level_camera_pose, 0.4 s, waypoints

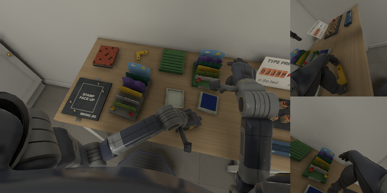R 329 464 335, 11 91 41, 32 -42 85, 96, tips 15 -12 123, 21 106 124, 4 106 125, -13 107 122, -28 104 102. L 190 637 177, 2 100 1, -94 2 -34, 76, tips 15 -2 124, 23 -92 125, 6 -93 125, -10 -40 66, -21 -39 59. Base. Head 12 62. Camera 657, 0 88 47, 100 0 0
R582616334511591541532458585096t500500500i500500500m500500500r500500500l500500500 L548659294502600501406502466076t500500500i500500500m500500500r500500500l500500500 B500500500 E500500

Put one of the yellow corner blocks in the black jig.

L548661294502600501406502466049t500483500i500509500m500509499r500500497l500500497
